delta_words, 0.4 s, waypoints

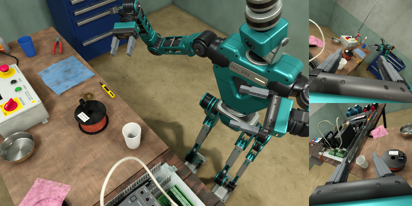R -129 608 760, -17 43 -89, -92 26 30, 62. L 234 514 412, -91 7 40, 35 -38 86, 94. Camera 964, 0 77 64, 100 0 0

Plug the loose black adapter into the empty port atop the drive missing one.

R left 106 down 101 near 20 tipaway 22 cw 13 L right 0
